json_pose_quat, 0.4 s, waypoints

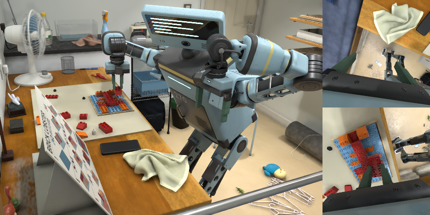R 358 -243 98, -1 -1 -100, -96 30 0, 25. L 334 384 227, 0 0 -100, 0 -100 0, 110. Base. Camera 973 1022 645, -52 -74 -42, -83 55 5
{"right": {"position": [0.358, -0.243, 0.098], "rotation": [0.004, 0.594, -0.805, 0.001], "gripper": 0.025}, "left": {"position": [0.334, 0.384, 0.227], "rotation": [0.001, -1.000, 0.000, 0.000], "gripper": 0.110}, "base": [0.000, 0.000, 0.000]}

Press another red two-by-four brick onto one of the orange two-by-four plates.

{"right": {"position": [0.359, -0.201, 0.075], "rotation": [0.001, 0.639, -0.769, 0.000], "gripper": 0.000}, "left": {"position": [0.333, 0.384, 0.227], "rotation": [0.000, -1.000, 0.000, 0.000]}}
